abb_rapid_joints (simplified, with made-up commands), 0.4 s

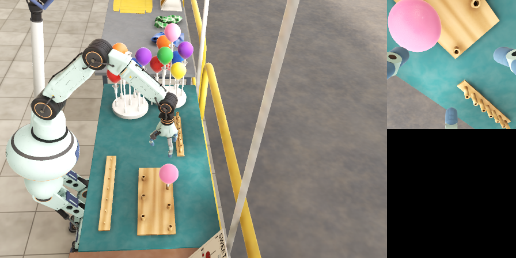R joints 24 28 92 5 53 -123, 472 -215 226, 0 1 -100, -10 99 1, 110, tips 0 -63 147, 54 31 147, -54 31 147. Torso joints 271. Base. Camera 161 -1459 1435, 25 72 -65, 96 -26 8
MoveAbsJ [24.3,28.1,92.2,4.8,52.8,-123.0], v10, fine, tool0;
g_MoveTo 109.8;
Set_thumb [0.0,-63.1,146.7];
Set_index [54.4,31.4,146.8];
Set_middle [-54.3,31.3,146.8];
Set_torso [271.2];
Set_base [0.0,0.0,0.0];

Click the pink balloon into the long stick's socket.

MoveAbsJ [30.5,34.8,85.8,5.4,52.4,-129.5], v200, fine, tool0;
g_MoveTo 110.0;
Set_thumb [0.0,-62.9,147.2];
Set_index [54.7,31.5,146.8];
Set_middle [-54.9,31.0,147.2];
Set_base [0.1,0.2,0.0];
